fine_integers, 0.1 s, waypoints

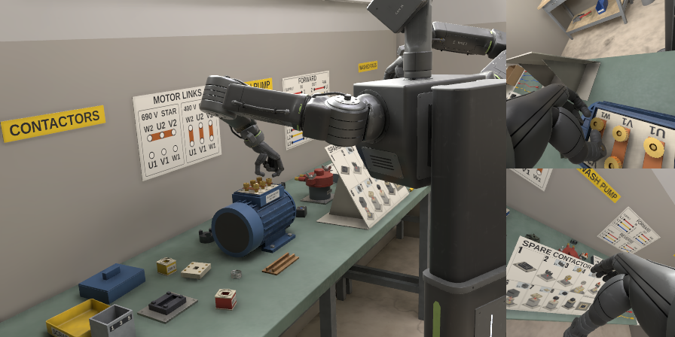R 384 -265 432, 0 0 -100, 100 0 0, 81, tips 13 -10 103, 18 89 104, 3 90 105, -11 90 102, -24 88 86. L 513 150 201, 4 17 -99, 20 96 17, 13, tips 15 -21 90, 14 -57 92, 5 -36 62, -8 -34 55, -18 -33 50. Base. Camera -792 933 599, 85 -48 -23, -50 -86 -7
38359,-26462,43163,-22205,-22201,24,8060,1256,-1035,10329,1774,8899,10427,331,8962,10528,-1055,8990,10218,-2367,8785,8576,51302,14950,20084,3185,30957,2669,1285,1470,-2126,9018,1440,-5698,9168,549,-3643,6233,-800,-3386,5535,-1780,-3282,4990,0,0,0

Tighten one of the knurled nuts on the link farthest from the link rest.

38376,-26516,43151,-22213,-22207,21,8060,1252,-1034,10329,1776,8898,10428,329,8962,10529,-1056,8989,10218,-2367,8784,8577,51323,14979,19401,3143,30946,2625,1293,1456,-2108,9019,1442,-5695,9094,550,-3644,6118,-804,-3386,5532,-1816,-3272,4850,-25,-32,2
